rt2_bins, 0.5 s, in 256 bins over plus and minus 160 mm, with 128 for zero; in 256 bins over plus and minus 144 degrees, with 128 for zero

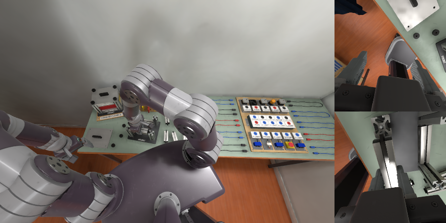R 334 12 147, -1 0 -100, 84 -55 0, 29. L 310 322 216, 1 0 -100, 25 -97 0, 94. Base. Camera 3 -24 885, 45 -20 -87, -39 -92 0

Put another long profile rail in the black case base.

0 128 128 123 128 128 128 200 128 128 128 128 128 128 0 128 128 128
